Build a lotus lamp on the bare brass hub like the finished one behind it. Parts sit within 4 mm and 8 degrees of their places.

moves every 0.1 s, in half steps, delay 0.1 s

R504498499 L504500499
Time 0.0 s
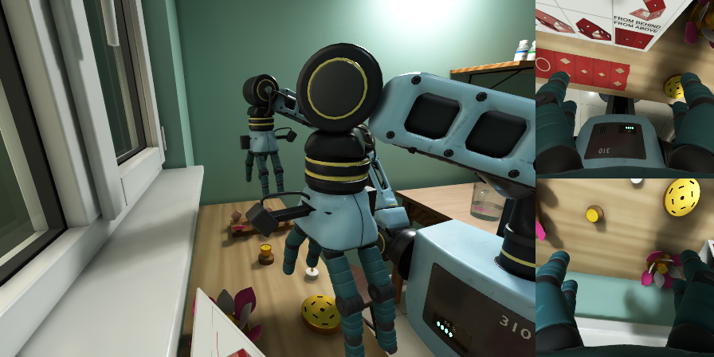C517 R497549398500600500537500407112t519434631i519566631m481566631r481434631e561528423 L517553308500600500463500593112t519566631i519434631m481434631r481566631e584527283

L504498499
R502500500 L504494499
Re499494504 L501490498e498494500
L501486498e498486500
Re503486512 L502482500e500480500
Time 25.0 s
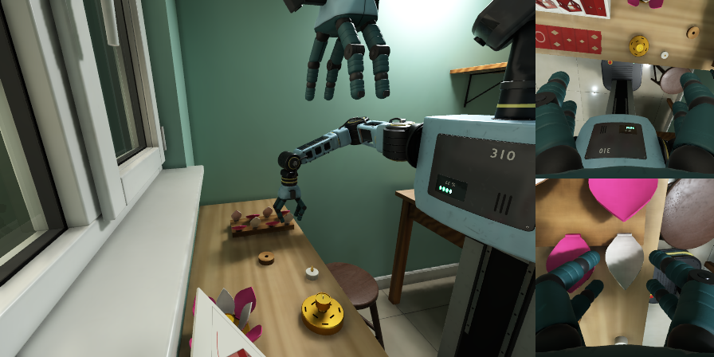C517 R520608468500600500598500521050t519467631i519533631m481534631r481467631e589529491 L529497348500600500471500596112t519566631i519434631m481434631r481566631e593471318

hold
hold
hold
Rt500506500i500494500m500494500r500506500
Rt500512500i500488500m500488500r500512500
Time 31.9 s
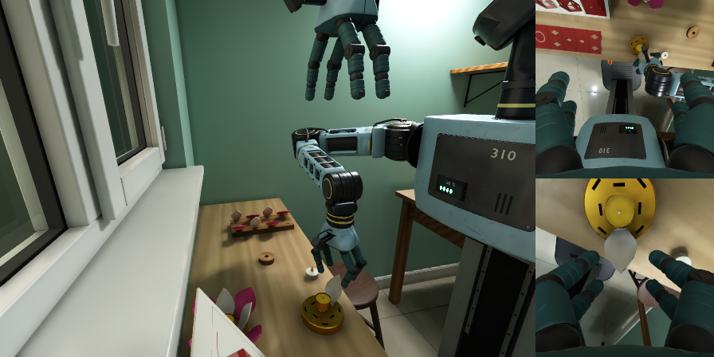C517 R540598378502600502437499577051t519466631i519533631m481533631r481467631e533533451 L529497348500600500471500596112t519566631i519434631m481434631r481566631e593471318

R435474598500572500500
R424492619500586500500
R418498627500590502500
R417500632502592501500
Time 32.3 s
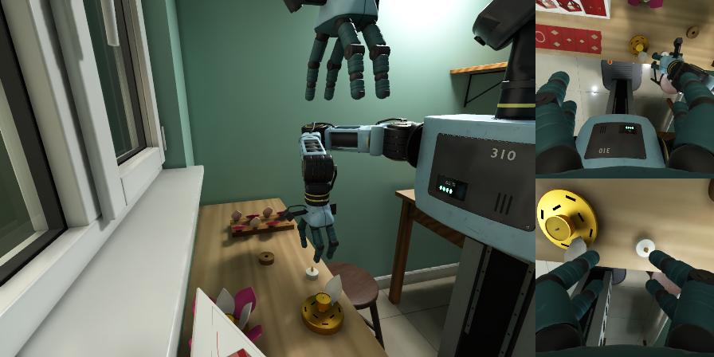C517 R528594398502600500481501598051t519466631i519533631m481533631r481467631e547531471 L529497348500600500471500596112t519566631i519434631m481434631r481566631e593471318

R417500632502594501500
R417500632502594501500
R415500632502594501500
R415500632502594501500
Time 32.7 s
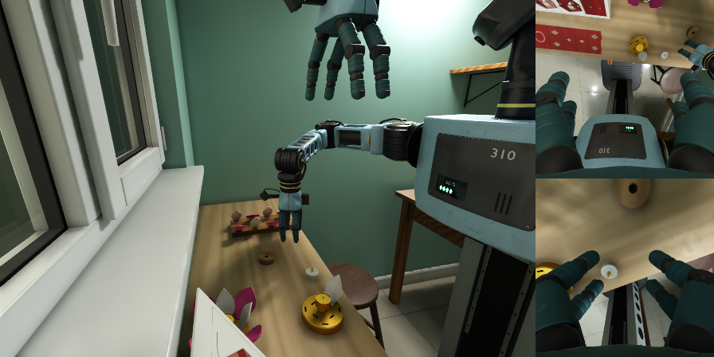C517 R515594418502600499530500595051t519466631i519533631m481533631r481467631e557530479 L529497348500600500471500596112t519566631i519434631m481434631r481566631e593471318

R415500632503594503500
R415498632503594503500
R416500630505594503500
R423504622504588501500
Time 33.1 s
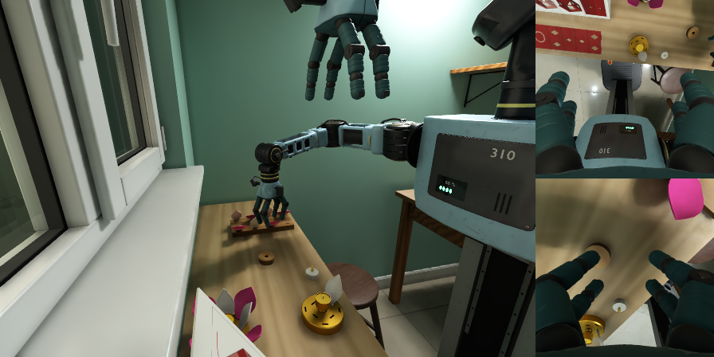C517 R498594444501600498581500559051t519466631i519533631m481533631r481467631e564530483 L529497348500600500471500596112t519566631i519434631m481434631r481566631e593471318

R430510608504578501500
R450514580502558501500
R469516549503536503500
R487512524503518503500
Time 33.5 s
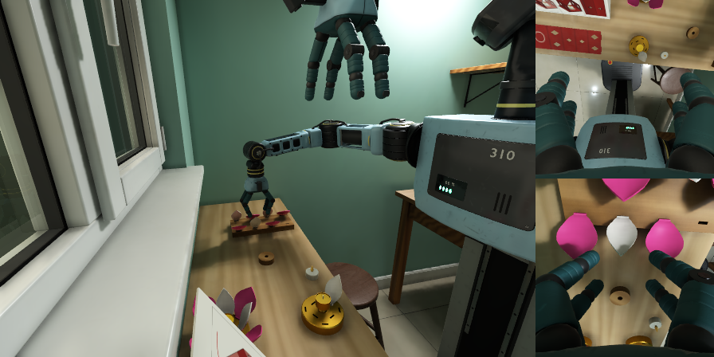C517 R488596460501600499597499525051t519466631i519533631m481533631r481467631e561530482 L528497348500600500471500596112t519566631i519434631m481434631r481566631e593471317

hold
hold
hold
R501514498
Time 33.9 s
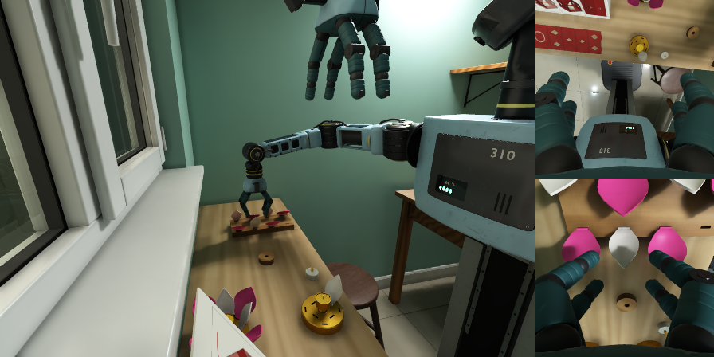C517 R488597461500600500598500522051t519466631i519533631m481533631r481467631e561531482 L529497348500600500471500596112t519566631i519434631m481434631r481566631e593471317

R500530498
R500548498
R502558500
R502552500
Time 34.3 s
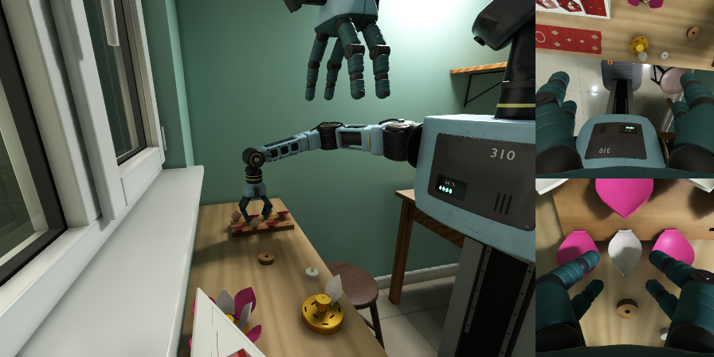C517 R487603461500600500598500522051t519466631i519533631m481533631r481467631e560531481 L529497348500600500471500596112t519566631i519434631m481434631r481566631e593471318

R504540499
R504522499
hold
hold
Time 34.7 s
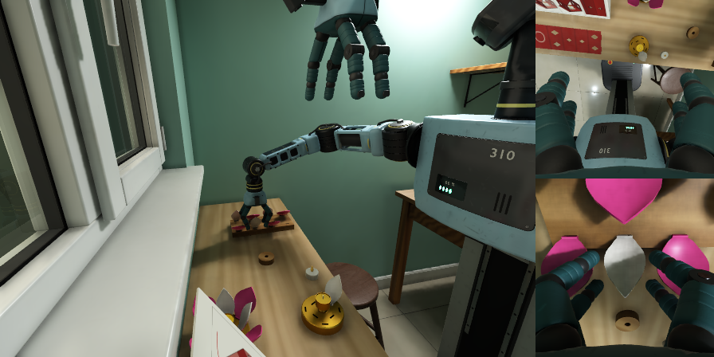C517 R487610461500600500598500522051t519466631i519533631m481533631r481467631e559533480 L529497348500600500471500596112t519566631i519434631m481434631r481566631e593471317

hold
Rt500506500i500494500m500494500r500506500
Rt500512500i500488500m500488500r500512500
Rt500512500i500488500r500512500
Rt500502499i500496499m500496500r500504499
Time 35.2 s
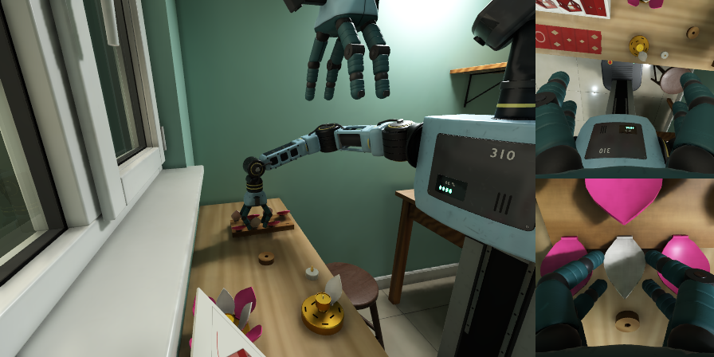C517 R487610461500600500598500522039t519473632i519528632m481524631r481475632e559533480 L529497348500600500471500596112t519566631i519434631m481434631r481566631e593471317

Rr500500499
hold
Rt500504499i500495499m500499499r500502499
R501498498
hold
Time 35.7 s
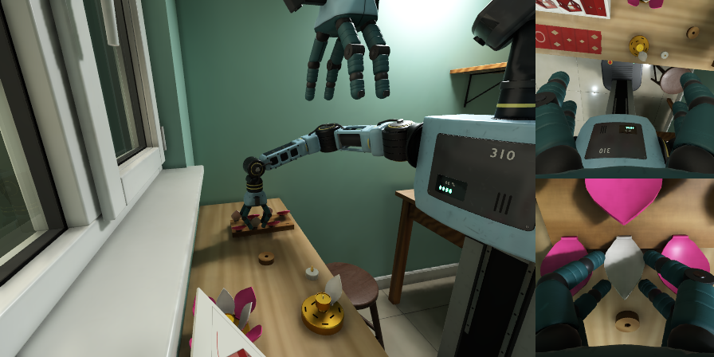C517 R487610461500600500598500522038t519473631i519527631m481523630r481477630e559533480 L529497348500600500471500596112t519566631i519434631m481434631r481566631e593471317

hold
hold
R502480500
R504458499
R503420497
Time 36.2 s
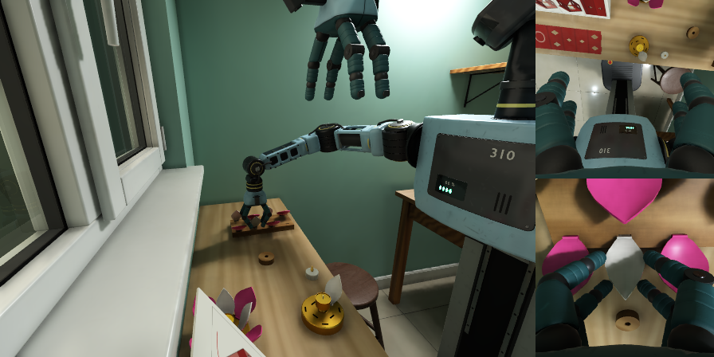C517 R487607461500600500598500522037t519473631i519527631m481522630r481478630e559533481 L528497348500600500471500596112t519566631i519434631m481434631r481566631e593471317

R506394490
R518400471500496500500
R532424445500492498500
R548456412500488498500
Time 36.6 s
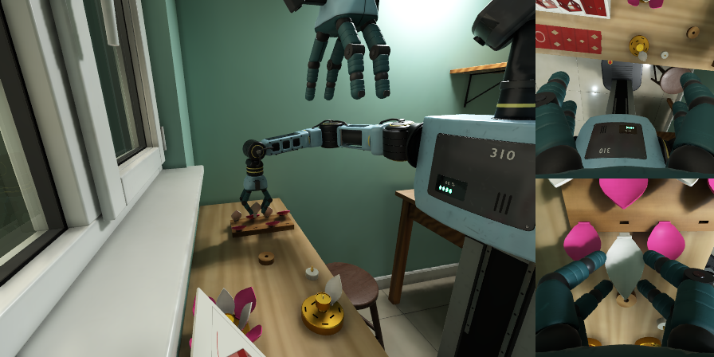C517 R489592458499600500597501523037t519474631i519527631m481522630r481478630e561530482 L529497348500600500471500596112t519566631i519434631m481434631r481566631e593471317

R561480386500484498500
R571494367500482498500
R575498360497482497500
R577500360497480497500
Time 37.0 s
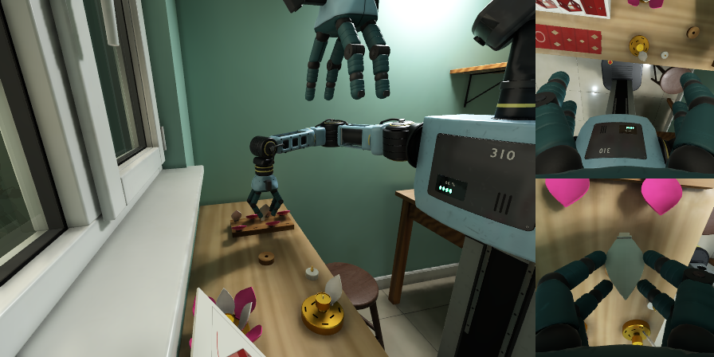C517 R500589436500600500594500533037t519474631i519527631m481522630r481478630e561530482 L529497348500600500471500596112t519566631i519434631m481434631r481566631e593471318

R579500359497480497500e456502474
R579500359498480499500e447502461
R579498359498480499500e439502451
R577500360497480497500
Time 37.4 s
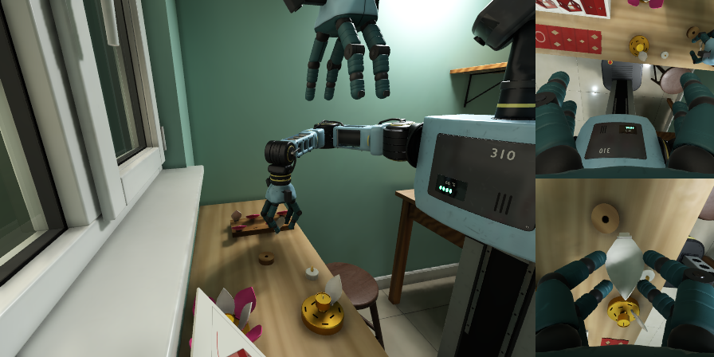C517 R511589415501600500591500542037t519474631i519527631m481522630r481478630e556530478 L529497348500600500471500596112t519566631i519434631m481434631r481566631e593471318

R577500360497480497500
R579500359497480497500
R578500357498480499500
R578498357498480499500e427508388
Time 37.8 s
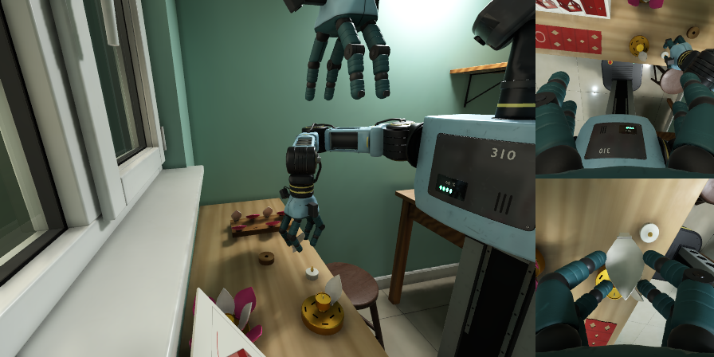C517 R525589388502600499584499554037t519474631i519527631m481522630r481478630e540533462 L529497348500600500471500596112t519566631i519434631m481434631r481566631e593470318

R579502359498482499500e435504376
R577512362497482497500
R573530371497482497500
R559558395498486499500
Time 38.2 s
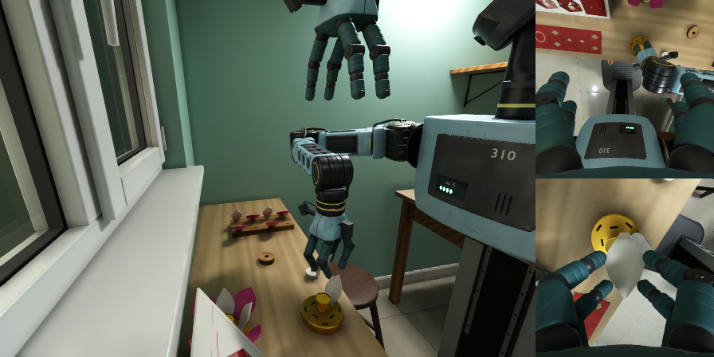C517 R537591364503600499578498563037t519474631i519527631m481522630r481478630e529534440 L529497348500600500471500596112t519566631i519434631m481434631r481566631e593471318

R544582426498490499500
R527578458
R516558482
R507532494498498500500
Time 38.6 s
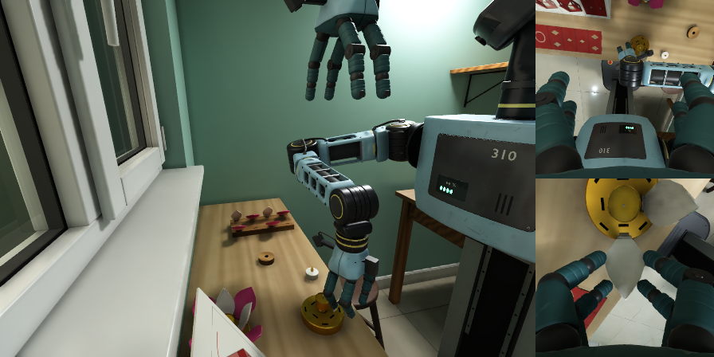C517 R542603354504600499575498566037t519474631i519527631m481522630r481478630e528541430 L529497348500600500471500596112t519566631i519434631m481434631r481566631e593471318

hold
hold
hold
hold
R499502504500500502500
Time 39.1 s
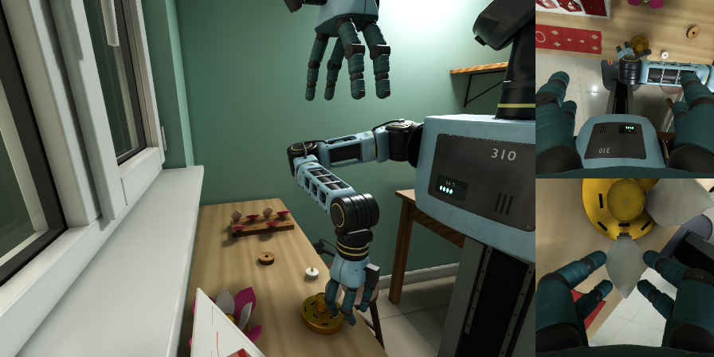C517 R542605354504600499574498567037t519474631i519527631m481522630r481478630e528541430 L529497348500600500471500596112t519566631i519434631m481434631r481566631e593471318

R496504507501500504500
R494504510
R496504507
R499506504
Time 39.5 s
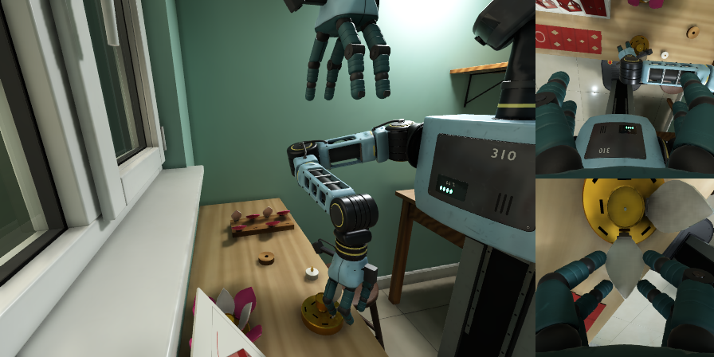C517 R541606356502600499574499567037t519474631i519527631m481522630r481478630e528541431 L529497348500600500471500596112t519566631i519434631m481434631r481566631e593471318

R500512500
R500516500
R500518500
R502516501
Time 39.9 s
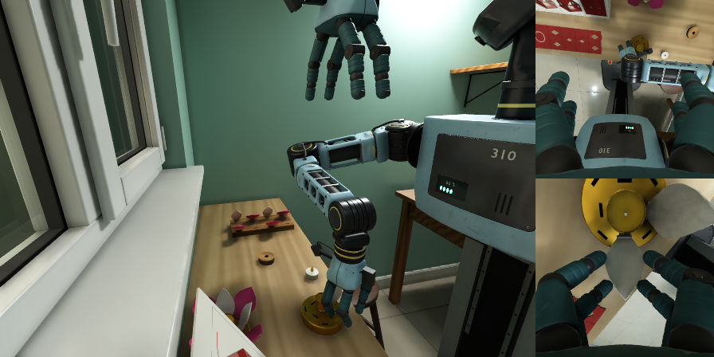C517 R540608356502600499574499567037t519474631i519527631m481522630r481478630e528542431 L529497348500600500471500596112t519566631i519434631m481434631r481566631e593471318

R502512501
R502508500
hold
hold
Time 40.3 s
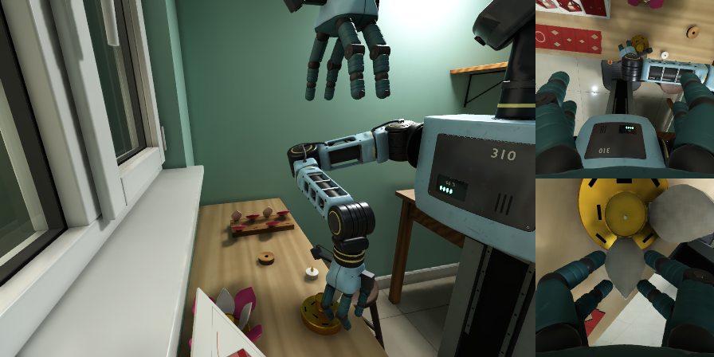C517 R540610356502600499574499567038t519473631i519528631m481522630r481478630e528543431 L529497348500600500471500596112t519566631i519434631m481434631r481566631e593471318

hold
Rt500501500i500497499
Rt500501500i500499500
Rt500498500i500502500m500502500r500498500
Rt500496500i500504500m500505500r500495500
Rt500493500i500506500m500509501r500491501
Rm500509501r500491501
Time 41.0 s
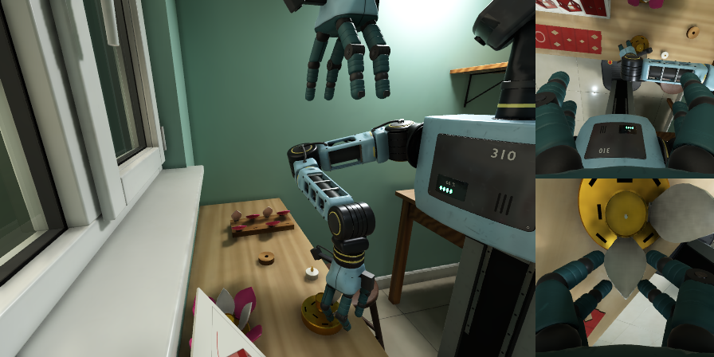C517 R540610356502600499574499567043t519471631i519530631m481524630r481476630e528543431 L529497348500600500471500596112t519566631i519434631m481434631r481566631e593471318

Rt500497500i500502500
Rr500496500
R502496500m500502500
R502494500
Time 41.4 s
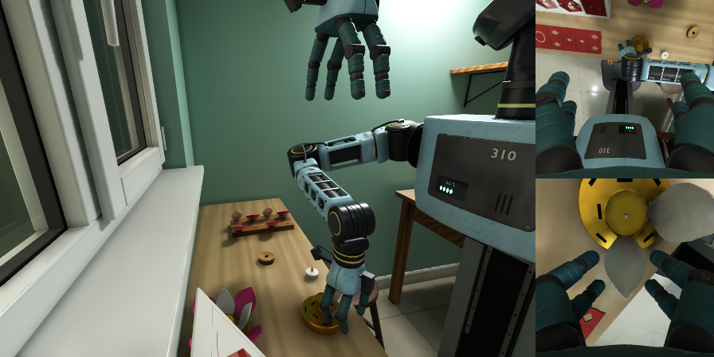C517 R540610356502600499574499567052t519466631i519534631m481532631r481468631e529543431 L529497348500600500471500596112t519566631i519434631m481434631r481566631e593471318

R502474501r500499500
R501442504
R495426522500502500500
R484434551500506500500
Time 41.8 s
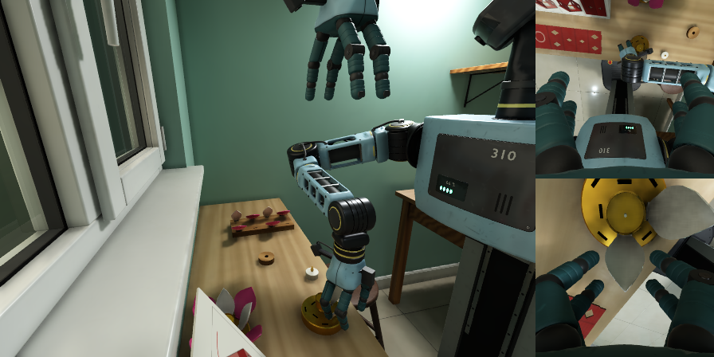C517 R540606356502600499574499567052t519466631i519534631m481533631r481467631e528542431 L529497348500600500471500596112t519566631i519434631m481434631r481566631e593471318

R472456587500510500500
R461478619500514500500
R456492639502516500500
R454498649502518500500
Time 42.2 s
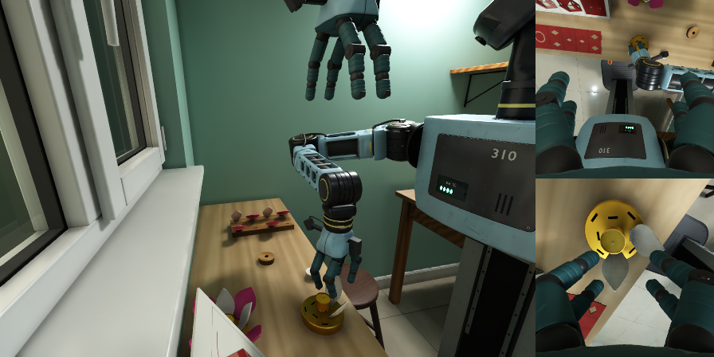C517 R535597372502600498579500562052t519466631i519534631m481533631r481467631e534536452 L529497348500600500471500596112t519566631i519434631m481434631r481566631e593471318

R453500652502518501500
R453500652502518501500
R451500652504516501500
R451500652504518501500
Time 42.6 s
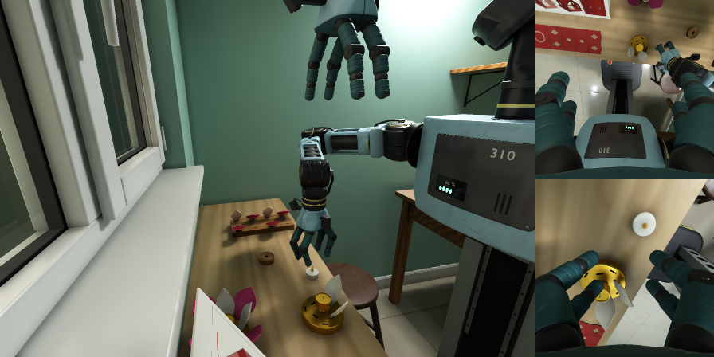C517 R528597395501600498584500554052t519466631i519534631m481533631r481467631e546534470 L529497348500600500471500596112t519566631i519434631m481434631r481566631e593471318

R451500654502518501500
R451500654502518501500
R451500654502518501500
R449500653502518501500
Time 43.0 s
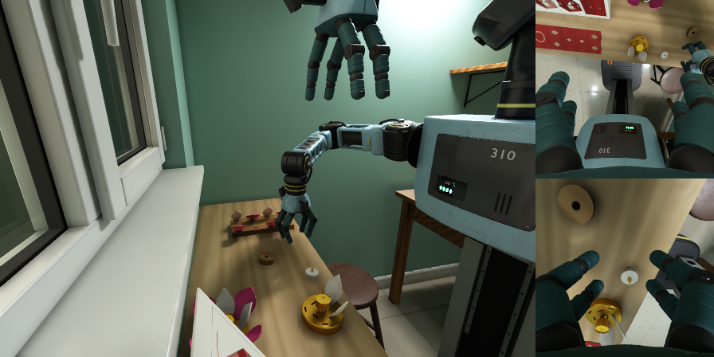C517 R518597425501600498590500544052t519466631i519534631m481533631r481467631e567530485 L529497348500600500471500596112t519566631i519434631m481434631r481566631e593471318

R451500652502518501500
R451498654504518501500
R451498654504518501500e527498510
R449498654502516501500e515504504 Le497502503
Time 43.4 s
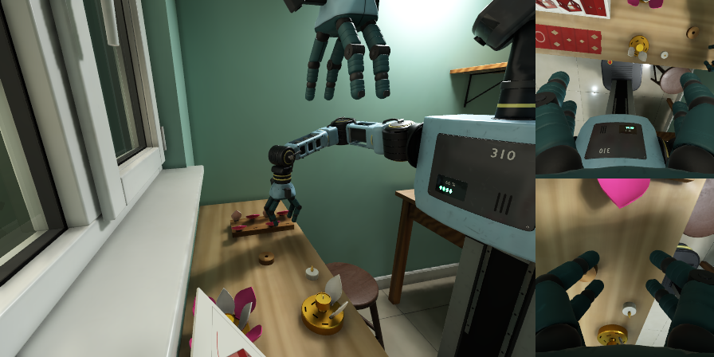C517 R511597448501600498594500535052t519466631i519534631m481533631r481467631e575528488 L529497348500600500471500596112t519566631i519434631m481434631r481566631e593471318

R452500650502516501500
R456500639502516501500
R465500611502514501500
R477500576
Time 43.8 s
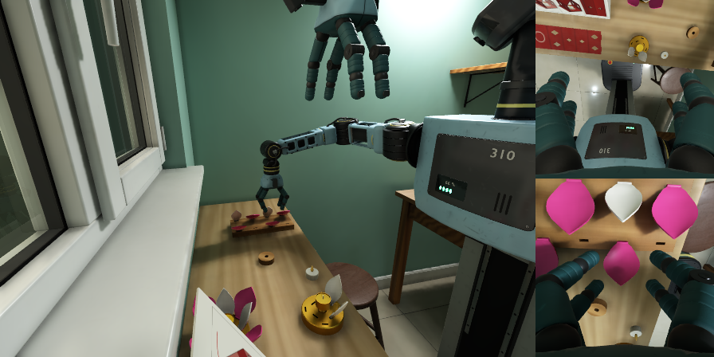C517 R502597476501600498597500525052t519466631i519534631m481533631r481467631e576529488 L529497348500600500471500596112t519566631i519434631m481434631r481566631e593471318

R488498542
R497498519502502501500
hold
hold
